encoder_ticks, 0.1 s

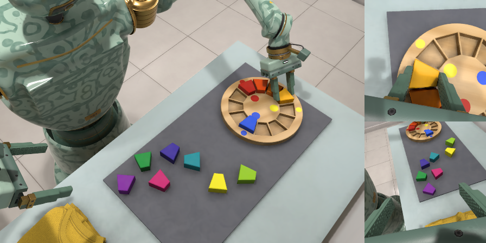R joints 72 54 -12 124 -100 112 -56, 444 -187 1012, 8 77 -63, 100 -6 5, 110. L joints 92 94 -78 110 104 -61 20, 538 474 811, 52 -13 -85, -24 -97 0, 43. Torso joints 140. Base. Camera 825 -171 1600, -43 36 -83, 64 77 0
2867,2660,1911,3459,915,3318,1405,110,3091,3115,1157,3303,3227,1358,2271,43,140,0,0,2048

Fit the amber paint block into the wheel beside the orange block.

2868,2659,1911,3460,915,3318,1406,110,3091,3115,1156,3305,3226,1359,2273,60,140,0,0,2048
